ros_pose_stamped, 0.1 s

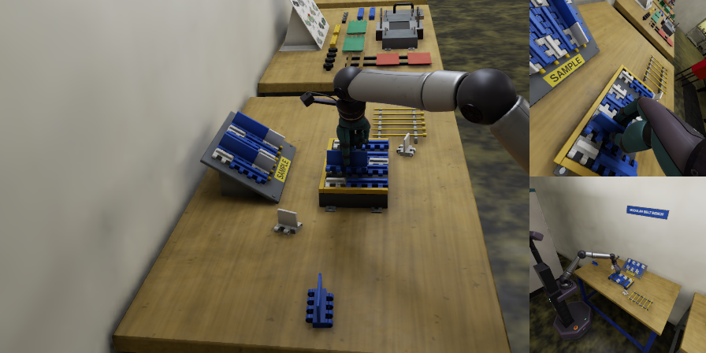R 577 -374 91, 0 18 -98, 1 -98 -18, 1, tips 15 38 125, 24 55 125, 6 54 126, -10 42 56, -22 41 51. Base. Camera 471 1023 766, 20 -87 -45, -98 -18 -8
pose: {position: {x: 0.5772, y: -0.3744, z: 0.0914}, orientation: {x: -0.996, y: -0.006, z: 0.000, w: 0.089}}
gripper: {position: 0.0012}
thumb: {thumb_x: 0.0153, thumb_y: 0.0381, thumb_z: 0.1246}
index: {index_x: 0.0241, index_y: 0.0545, index_z: 0.1253}
middle: {middle_x: 0.0056, middle_y: 0.0539, middle_z: 0.1256}
ring: {ring_x: -0.0100, ring_y: 0.0421, ring_z: 0.0563}
little: {little_x: -0.0217, little_y: 0.0414, little_z: 0.0509}
base: {forward: 0.0000, left: 0.0000, turn_left: 0.000}

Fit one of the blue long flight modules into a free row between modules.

pose: {position: {x: 0.5774, y: -0.3734, z: 0.0857}, orientation: {x: -0.995, y: -0.022, z: 0.010, w: 0.100}}
gripper: {position: 0.0000}
thumb: {thumb_x: 0.0170, thumb_y: 0.0536, thumb_z: 0.1185}
index: {index_x: 0.0220, index_y: 0.0476, index_z: 0.1227}
middle: {middle_x: 0.0054, middle_y: 0.0460, middle_z: 0.1214}
ring: {ring_x: -0.0101, ring_y: 0.0423, ring_z: 0.0560}
little: {little_x: -0.0213, little_y: 0.0414, little_z: 0.0509}
base: {forward: 0.0000, left: -0.0001, turn_left: 0.000}
